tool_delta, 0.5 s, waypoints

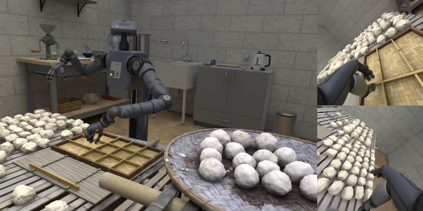R -737 301 1796, 0 100 0, -71 0 -71, 96, tips 15 -12 123, 21 106 124, 4 106 125, -13 107 122, -28 104 102. L -331 544 1253, -14 99 0, 96 13 -26, 12, tips 15 -33 124, 23 -60 125, 7 -60 125, -10 -40 66, -22 -40 59. Base. Camera 623, 1 25 97, 100 -6 0

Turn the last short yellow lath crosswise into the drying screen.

R500500500t500500500 L365483506507486433501t499500500i500500500m500500500r500500499l501501500 B500500500
